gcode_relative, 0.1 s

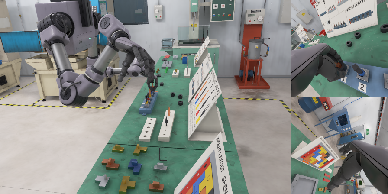R 483 -506 443, 2 -58 -82, 96 -23 19, 96, tips 15 -12 123, 26 105 124, 5 106 125, -16 106 122, -40 102 103. L 370 392 74, 0 0 -100, -73 -68 0, 25, tips 15 -27 124, 22 -67 125, 5 -66 125, -12 -43 56, -28 -40 51. Base. Camera 670 -1210 666, -20 90 -38, 98 19 -6

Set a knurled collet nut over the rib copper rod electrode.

T2 G91 G1 X0.0 Y0.0 Z-1.7 A0.0 B0.0 C0.0 S10.1
